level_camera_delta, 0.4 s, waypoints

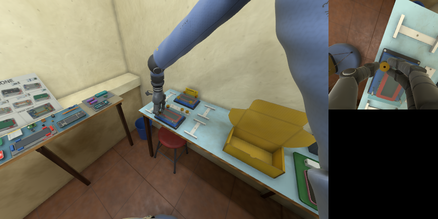R -38 513 580, 0 100 0, 36 0 93, 17, tips 0 -20 177, 15 20 177, -15 20 178. Base. Camera 581, 0 64 76, 100 0 0

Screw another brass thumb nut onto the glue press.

R498501502500589500485t500508498i500496499m500491497 B500500500
